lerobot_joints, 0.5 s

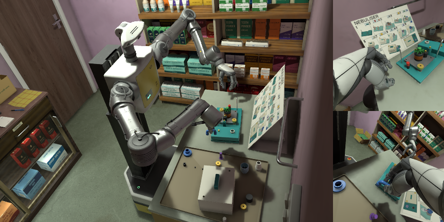R joints 73 67 -69 122 118 -55 -45, 502 -126 152, -2 4 -100, -28 96 5, 7, tips 17 39 134, 25 62 135, 6 63 135, -11 47 60. L joints 31 96 -64 137 21 -22 90, 487 292 108, 3 -37 -93, -98 18 -11, 32, tips 15 -27 134, 26 -75 135, 7 -75 135, -11 -44 71. Torso joints 665. Base. Camera 832 -1061 1168, -39 65 -65, 91 37 -18
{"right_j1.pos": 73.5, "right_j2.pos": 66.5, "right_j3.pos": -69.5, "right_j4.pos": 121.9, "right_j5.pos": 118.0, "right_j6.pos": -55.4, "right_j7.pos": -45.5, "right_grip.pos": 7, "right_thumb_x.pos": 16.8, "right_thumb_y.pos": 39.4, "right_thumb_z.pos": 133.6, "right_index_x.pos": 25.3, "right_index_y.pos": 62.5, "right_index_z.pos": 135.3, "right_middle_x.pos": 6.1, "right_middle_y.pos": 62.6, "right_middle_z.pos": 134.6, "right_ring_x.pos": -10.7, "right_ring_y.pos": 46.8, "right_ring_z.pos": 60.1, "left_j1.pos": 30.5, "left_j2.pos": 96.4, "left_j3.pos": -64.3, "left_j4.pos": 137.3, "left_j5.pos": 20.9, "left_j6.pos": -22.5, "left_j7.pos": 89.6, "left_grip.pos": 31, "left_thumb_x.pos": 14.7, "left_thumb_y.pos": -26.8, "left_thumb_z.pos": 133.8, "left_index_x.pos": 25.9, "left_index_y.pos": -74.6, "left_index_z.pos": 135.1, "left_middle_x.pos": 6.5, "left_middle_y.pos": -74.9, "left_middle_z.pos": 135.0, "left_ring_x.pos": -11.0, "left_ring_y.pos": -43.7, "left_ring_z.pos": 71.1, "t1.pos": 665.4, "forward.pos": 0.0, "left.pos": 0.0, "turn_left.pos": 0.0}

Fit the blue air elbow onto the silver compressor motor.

{"right_j1.pos": 78.1, "right_j2.pos": 66.9, "right_j3.pos": -76.6, "right_j4.pos": 131.2, "right_j5.pos": 93.4, "right_j6.pos": -41.5, "right_j7.pos": -5.5, "right_grip.pos": 0, "right_thumb_x.pos": 15.8, "right_thumb_y.pos": 53.4, "right_thumb_z.pos": 128.6, "right_index_x.pos": 23.8, "right_index_y.pos": 54.6, "right_index_z.pos": 132.2, "right_middle_x.pos": 6.4, "right_middle_y.pos": 56.2, "right_middle_z.pos": 131.9, "right_ring_x.pos": -10.7, "right_ring_y.pos": 46.9, "right_ring_z.pos": 60.2, "left_j1.pos": 31.2, "left_j2.pos": 96.9, "left_j3.pos": -64.5, "left_j4.pos": 137.7, "left_j5.pos": 21.8, "left_j6.pos": -22.5, "left_j7.pos": 89.3, "left_grip.pos": 31, "left_thumb_x.pos": 14.3, "left_thumb_y.pos": -26.7, "left_thumb_z.pos": 134.0, "left_index_x.pos": 25.9, "left_index_y.pos": -74.7, "left_index_z.pos": 135.1, "left_middle_x.pos": 6.5, "left_middle_y.pos": -74.9, "left_middle_z.pos": 135.0, "left_ring_x.pos": -11.0, "left_ring_y.pos": -43.7, "left_ring_z.pos": 71.2, "t1.pos": 660.7, "forward.pos": 0.0, "left.pos": 0.0, "turn_left.pos": 0.0}
